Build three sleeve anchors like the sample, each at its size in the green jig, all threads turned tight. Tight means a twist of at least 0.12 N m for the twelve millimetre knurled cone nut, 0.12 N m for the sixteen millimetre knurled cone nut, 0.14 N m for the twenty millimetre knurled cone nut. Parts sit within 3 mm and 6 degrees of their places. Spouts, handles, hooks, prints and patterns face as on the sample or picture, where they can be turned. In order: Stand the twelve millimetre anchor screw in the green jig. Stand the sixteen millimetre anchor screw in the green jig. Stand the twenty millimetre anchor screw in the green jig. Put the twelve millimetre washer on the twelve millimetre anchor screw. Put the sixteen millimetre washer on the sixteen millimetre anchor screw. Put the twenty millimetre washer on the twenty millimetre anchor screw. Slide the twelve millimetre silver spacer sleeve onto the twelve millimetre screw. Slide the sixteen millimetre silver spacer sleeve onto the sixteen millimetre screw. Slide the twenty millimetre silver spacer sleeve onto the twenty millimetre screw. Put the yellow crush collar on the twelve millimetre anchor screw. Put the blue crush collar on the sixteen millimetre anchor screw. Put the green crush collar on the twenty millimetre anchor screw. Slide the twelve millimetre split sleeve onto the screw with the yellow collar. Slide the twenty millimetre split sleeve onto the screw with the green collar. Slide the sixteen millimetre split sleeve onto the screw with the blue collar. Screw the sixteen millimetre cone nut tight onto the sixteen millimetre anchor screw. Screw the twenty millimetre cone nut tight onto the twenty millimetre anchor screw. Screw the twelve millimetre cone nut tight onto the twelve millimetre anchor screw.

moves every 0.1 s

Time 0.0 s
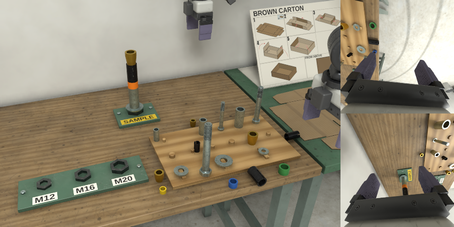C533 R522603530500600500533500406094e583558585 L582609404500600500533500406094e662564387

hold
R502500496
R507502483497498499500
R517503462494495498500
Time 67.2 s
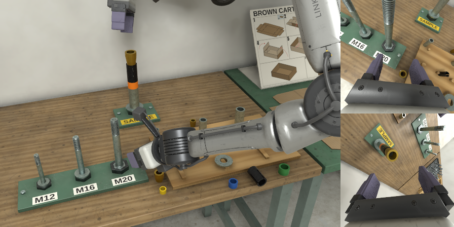C533 R463595515492591459490458410094e543571558 L486644428450561562578500563064e568571371

L551504517503507502500e527490500
L550504516504507502500e531492509
L550504516504507502500
L551504516504507502500
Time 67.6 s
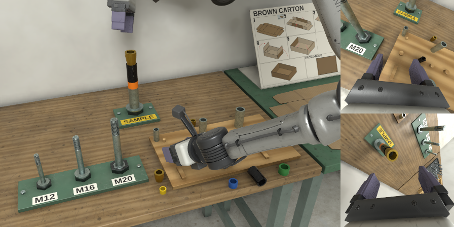C533 R463595515492591459490459410094e543571558 L508646436455556570584500555064e582567375

L551504516503507502500
L550504515503507503500
L549504515503507502500
L546505514503505501500
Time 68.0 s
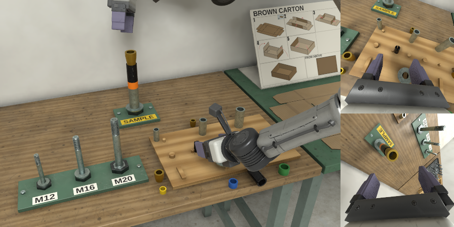C533 R463595515492591459490459410094e543571558 L529648442460551576589500546064e596563384

L532510510502503501500
L517514505
L505510502
hold
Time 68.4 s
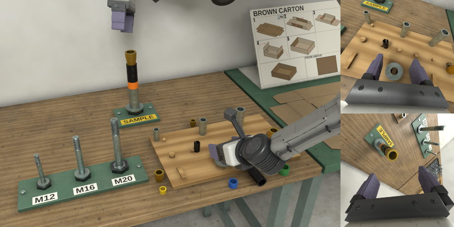C533 R463595515492591459490459410094e543571558 L536652444461550577589500545064e599563390

hold
L500500500
L500501500
L500508500
L499516500
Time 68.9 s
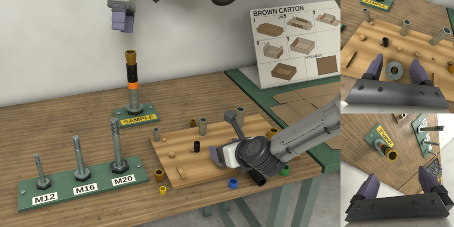C533 R463595515492591459490459410094e543571558 L536654444461550577589500545064e599564391

L499518501
L500516500
L500510500
hold
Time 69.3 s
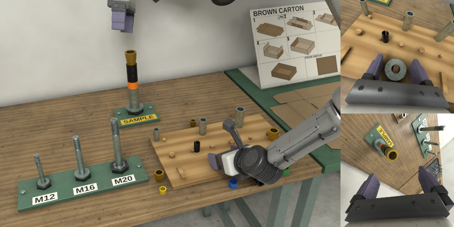C533 R463595515492591459490459410094e543571558 L536660445461550577589500545064e596568395

hold
L500500499500500500475
hold
hold
hold
